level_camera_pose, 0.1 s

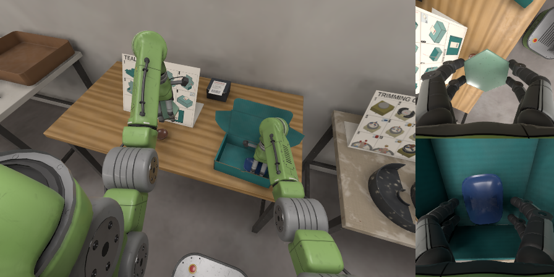R 227 771 427, 0 100 0, 37 0 93, 92, tips 19 -54 146, 18 54 146, -18 54 146, -18 -59 146. L -151 514 522, 0 99 15, 13 15 -98, 76, tips 19 49 146, 18 -43 146, -18 -43 146, -18 49 146. Base. Camera 1584, 0 80 60, 100 0 0
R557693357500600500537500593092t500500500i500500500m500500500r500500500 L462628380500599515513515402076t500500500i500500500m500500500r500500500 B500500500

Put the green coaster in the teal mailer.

R557677356500600500537500593091t500499500i500499500m500499500r500505501 L462628380500599515513515402061t500477497i500534492m500534492r500461493
